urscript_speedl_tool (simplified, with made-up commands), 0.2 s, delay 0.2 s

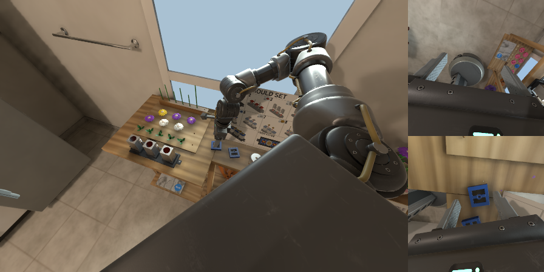R 58 572 399, -16 99 0, 3 0 100, 67. L -606 446 40, 0 100 0, 24 0 97, 110. Base. Head -34 54. Camera 649, 0 81 59, 100 0 0

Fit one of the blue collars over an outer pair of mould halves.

right: speedl(in_tool([-0.004, 0.001, 0.010, 0.02, 0.00, 0.01]), a=5)
right: rq_move(100)
left: speedl(in_tool([0.000, 0.000, 0.000, 0.00, 0.00, 0.00]), a=5)
left: rq_move(0)
set_base([0.000, 0.000, 0.00])
set_head([0.00, 0.00])
